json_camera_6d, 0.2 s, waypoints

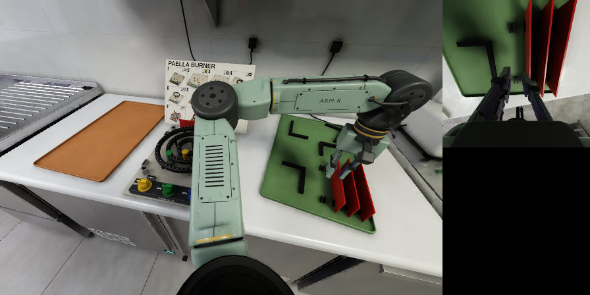R 347 71 490, 0 73 68, 89 31 -33, 22. Base. Head 11 43. Camera 488, 0 -73 -68
{"arm": {"position": [0.347, 0.071, 0.490], "rotation": [0.448, -0.607, 0.657, 0.894, 0.307, -0.326], "gripper": 0.022}, "base": [0.000, 0.000, 0.000], "head": [0.198, 0.750]}

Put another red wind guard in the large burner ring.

{"arm": {"position": [0.368, 0.082, 0.481], "rotation": [0.394, -0.626, 0.673, 0.919, 0.264, -0.292], "gripper": 0.022}, "base": [0.000, 0.000, 0.000], "head": [0.196, 0.750]}
